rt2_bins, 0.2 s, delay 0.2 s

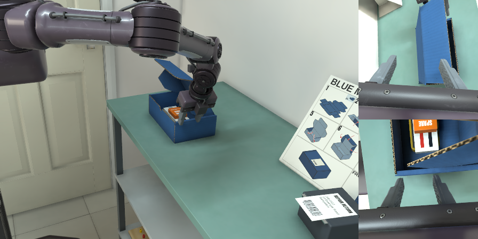R 539 -137 945, 0 42 -91, 100 0 0, 50. L 552 71 1141, 31 -58 -75, -88 13 -46, 75. Base. Camera 71 -1030 1470, 39 80 -46, 91 -42 4

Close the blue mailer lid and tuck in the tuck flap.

0 128 127 128 128 128 128 139 130 99 121 146 149 148 81 128 128 128
